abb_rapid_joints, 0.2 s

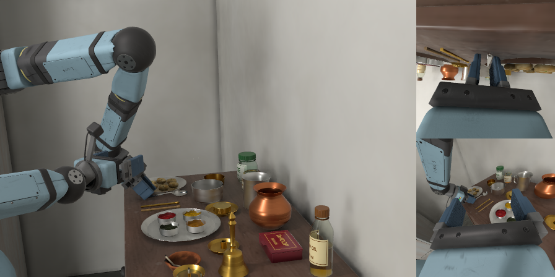R joints 72 -1 -98 86 -144 -11 -144, 451 307 196, -11 99 0, 99 11 0, 92. L joints 100 10 146 135 -18 -75 34, 308 540 22, 56 31 -77, -48 88 0, 21. Torso joints 276. Camera 1239 -443 507, -57 79 -24, 82 57 -4
T_ROB_R: MoveAbsJ [72.2,-0.8,-98.0,86.4,-143.9,-10.5,-144.1], vmax, fine, tool0;
T_ROB_R: g_MoveTo 92.1;
T_ROB_L: MoveAbsJ [100.1,10.2,145.7,135.1,-17.6,-75.0,34.4], vmax, fine, tool0;
T_ROB_L: g_MoveTo 21.0;
Set_torso [276.0];

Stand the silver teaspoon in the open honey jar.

T_ROB_R: MoveAbsJ [72.3,-0.8,-98.1,86.4,-143.9,-10.5,-144.0], vmax, fine, tool0;
T_ROB_L: MoveAbsJ [99.5,7.5,144.5,133.5,-17.5,-73.4,38.0], vmax, fine, tool0;
